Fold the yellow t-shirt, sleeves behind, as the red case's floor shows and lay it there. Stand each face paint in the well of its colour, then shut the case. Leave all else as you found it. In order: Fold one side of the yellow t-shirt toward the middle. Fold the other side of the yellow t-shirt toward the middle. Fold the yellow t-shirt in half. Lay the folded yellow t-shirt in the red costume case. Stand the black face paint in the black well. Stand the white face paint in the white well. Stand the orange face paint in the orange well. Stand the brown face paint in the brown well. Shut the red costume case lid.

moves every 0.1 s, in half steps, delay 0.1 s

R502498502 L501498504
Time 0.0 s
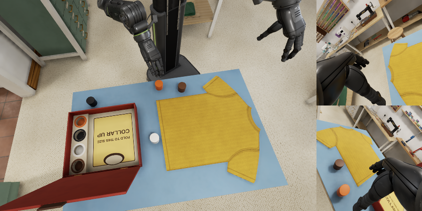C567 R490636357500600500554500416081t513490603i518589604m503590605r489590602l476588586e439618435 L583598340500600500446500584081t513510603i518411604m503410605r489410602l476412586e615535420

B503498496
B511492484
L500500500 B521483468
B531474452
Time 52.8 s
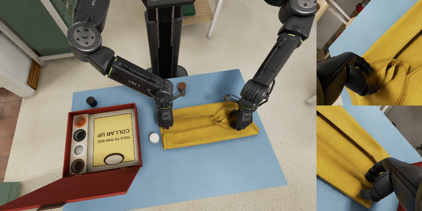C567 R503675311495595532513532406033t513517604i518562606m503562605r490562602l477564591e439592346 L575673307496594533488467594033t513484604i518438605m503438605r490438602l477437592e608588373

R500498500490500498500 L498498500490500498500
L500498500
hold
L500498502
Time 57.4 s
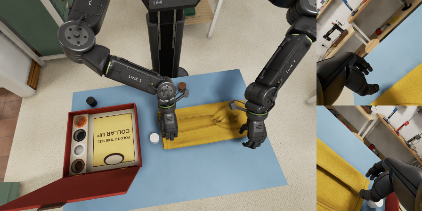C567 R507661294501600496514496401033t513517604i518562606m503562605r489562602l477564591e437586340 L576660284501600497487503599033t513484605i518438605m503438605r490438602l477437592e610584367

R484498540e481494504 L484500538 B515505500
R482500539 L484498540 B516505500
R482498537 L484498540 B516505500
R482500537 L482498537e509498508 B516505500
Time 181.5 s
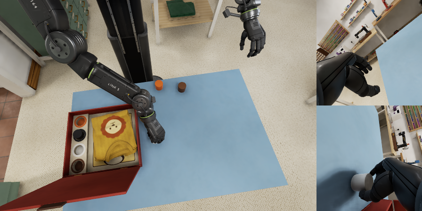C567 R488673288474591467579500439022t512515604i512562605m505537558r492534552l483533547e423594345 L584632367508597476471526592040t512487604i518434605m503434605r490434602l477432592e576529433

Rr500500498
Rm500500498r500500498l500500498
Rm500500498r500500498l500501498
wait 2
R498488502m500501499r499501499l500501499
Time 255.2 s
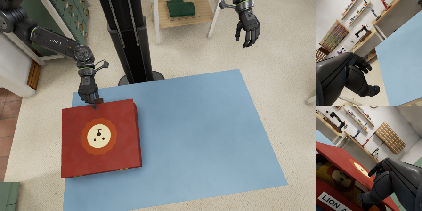C567 R427653321507585448511447416030t513509604i513567605m505536562r492534556l482533550e355597387 L583632381508597476470526592040t512487604i518434605m503434605r490434602l477432592e574530446

R500514500498500500500i500500501
R498516500498500500500t500502501
R498516502
R498514502498500500500t500504501
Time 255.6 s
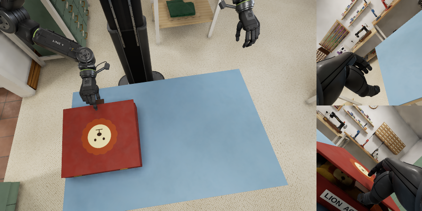C567 R427655321507584446511446417031t513508604i513568606m505536562r492534556l482533550e356598387 L583632381508597476470526592040t512487604i518434605m503434605r490434602l477432592e574530446

R498514502
R498514502498500500500t500504500
R498514502t500504500
R500514502498500500500
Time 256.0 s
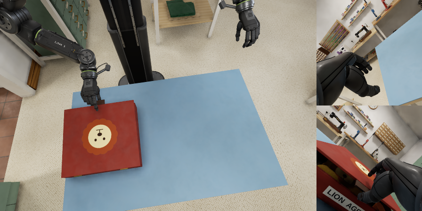C567 R427658322508584446511445417030t513510605i513567606m505536562r492534556l482533550e357599388 L583632381508597476470526592040t512487604i518434605m503434605r490434602l477432592e574530446

R500514502498500500500
R498514500
R498514500498500500500t500503499
R498514500498500500500
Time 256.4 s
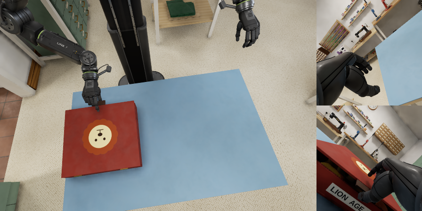C567 R427660322508583445511444418029t512511605i513567606m505536562r492534556l482533550e359600388 L583632381508597476470526592040t512487604i518434605m503434605r490434602l477432592e574530446

R498514502496500499500
R498514502
R498514502
R498512502498500500500
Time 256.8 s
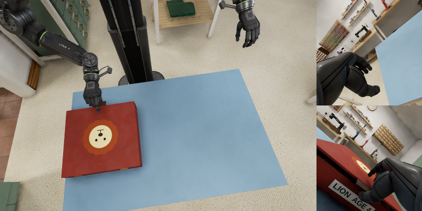C567 R427663322508582443510443419027t512512604i513567606m505536562r492534556l482533550e360601389 L583632381508597476470526592040t512487604i518434605m503434605r490434602l477432592e574530446

R498512500t501501500
R498512500
R498512500t500500501
R498512500
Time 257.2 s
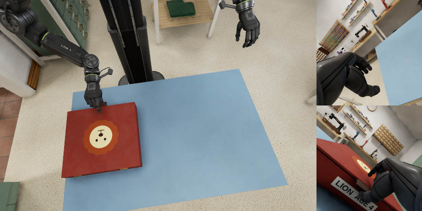C567 R427665322508581442510442419027t513512604i513567606m505536562r492534556l482533550e361602389 L583632381508597476470526592040t512487604i518434605m503434605r490434602l477432592e574530446

R500512500
R498512500t500499500
R498510502
R498508502
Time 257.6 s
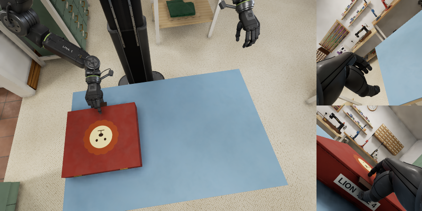C567 R427667322508581443510442419028t513512605i513567606m505536562r492534556l482533550e363602389 L583632381508597476470526592040t512487604i518434605m503434605r490434602l477432592e574530446

R498506502
hold
hold
R497500505502500500500t500498500i500501500
R496496511t500492500i500507500
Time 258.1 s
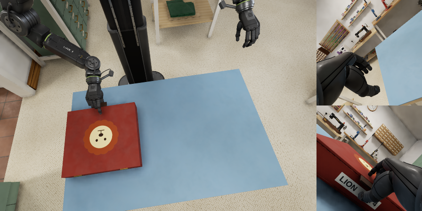C567 R427668322508581442510442419029t513511605i512569606m505536562r492534556l482533550e363603389 L583632381508597476470526592040t512487604i518434605m503434605r490434602l477432592e574530446

R496494520t500487500i500514499
R495492525502500500500t500483499i501518498e487492505
R494494531t500485498
R493494535i500507499
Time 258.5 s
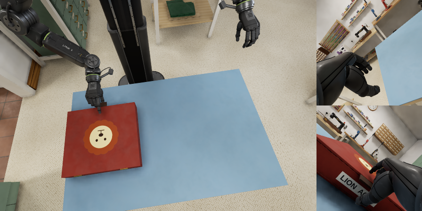C567 R427667324508582443511443419048t513499605i512583605m505536562r492534556l482533550e362602390 L583632380508597476470526592040t512487604i518434605m503434605r490434602l477432592e574530446

R494494538t500495499
R492492537
R493486535504500501500
R494480531506500501500
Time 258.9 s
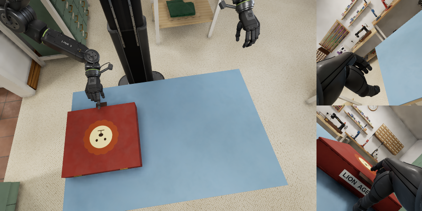C567 R426666331508582444511443418060t513489603i513588604m505536562r492534556l482533550e359601393 L583632381508597476470526592040t512487604i518434605m503434605r490434602l477432592e574530446

R494470527510500502500
R493464525510500502500
R493458523510500500500
R492458519510500500500
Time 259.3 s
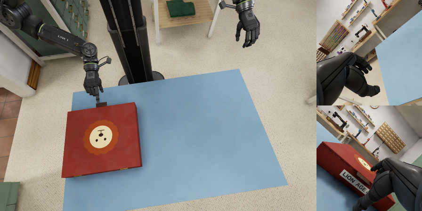C567 R425661336507585448511447416060t513489603i513588604m505536562r492534556l482533550e355599395 L583632381508597476470526592040t512487604i518434605m503434605r490434602l477432592e574530446

R492458517510500500500
R491460514508500502500
R491460512508500502500e477480493
R492462509506500501500
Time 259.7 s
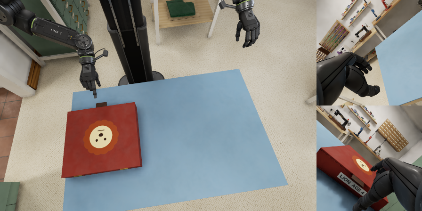C567 R424654339506588453512453413060t513489603i513588604m505536562r492534556l482533550e351595396 L583632381508597476470526592040t512487604i518434605m503434605r490434602l477432592e574530446

R493462507506500501500
R493464507506498501500
R491468506506498499500
R491470504506500499500
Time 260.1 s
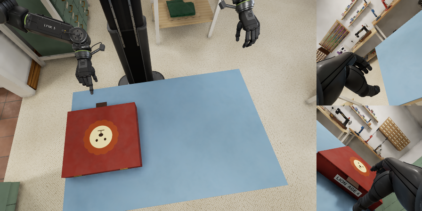C567 R423648341505590456512456411060t513489603i513588604m505536562r492534556l482533550e347592395 L583632381508597476470526592040t512487604i518434605m503434605r490434602l477432592e574530446

R491474502506500501500
R494476501
R496484499502500500500
hold
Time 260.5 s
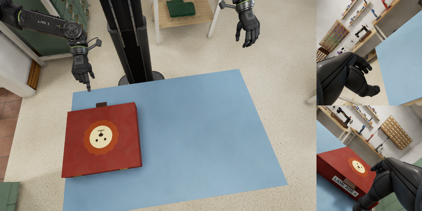C567 R422643341505591460513459409060t513489603i513588604m505536562r492534556l482533550e345589394 L583632381508597476470526592040t512487604i518434605m503434605r490434602l477432592e574530446

hold
hold
hold
hold
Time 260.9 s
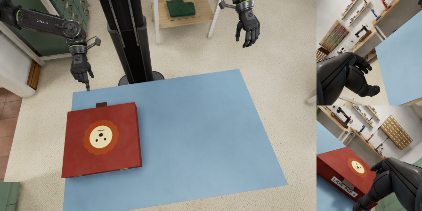C567 R421642341505591460512460409060t513489603i513588604m505536562r492534556l482533550e344589394 L583632381508597476470526592040t512487604i518434605m503434605r490434602l477432592e574530446

R498500502
hold
hold
hold
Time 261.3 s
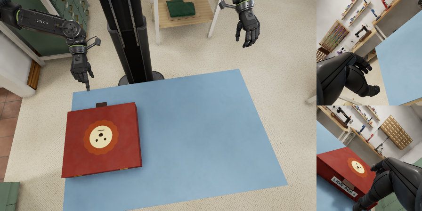C567 R421642341505591460512460409060t513489603i513588604m505536562r492534556l482533550e344589394 L583632381508597476470526592040t512487604i518434605m503434605r490434602l477432592e574530446

hold
hold
hold
hold
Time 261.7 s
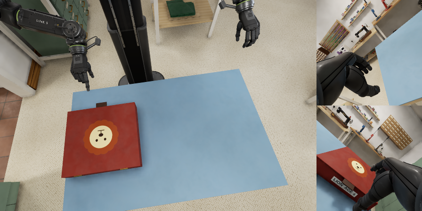C567 R421642341505591460512460409060t513489603i513588604m505536562r492534556l482533550e344589394 L583632381508597476470526592040t512487604i518434605m503434605r490434602l477432592e574530446

done
